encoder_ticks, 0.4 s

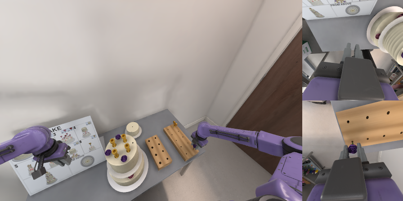R joints 88 76 57 103 -81 -66 -57, 419 -412 101, 0 0 -100, 97 25 1, 28. L joints 159 71 13 125 -55 -86 64, 403 339 298, 0 0 -100, 0 -100 0, 14. Torso joints 822. Base. Camera 134 -19 829, 76 -16 -63, -21 -98 0
3052,2915,2698,3215,1125,1299,1397,28,3856,2857,2197,3466,1422,1067,2775,14,822,0,0,2048

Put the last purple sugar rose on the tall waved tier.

3152,2877,2712,3354,1175,1155,1603,25,3856,2857,2197,3466,1422,1067,2775,14,822,0,0,2048
